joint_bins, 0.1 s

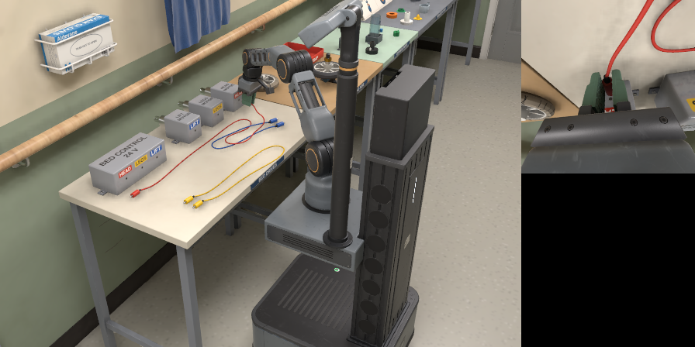R joints 34 40 70 6 62 -36, 554 -311 49, 17 0 -99, 1 100 0, 15. Torso joints 298. Base. Camera -597 1437 1052, 45 -71 -54, -85 -52 -2

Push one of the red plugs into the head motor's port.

128 132 122 128 130 129 1 128 128 128 128
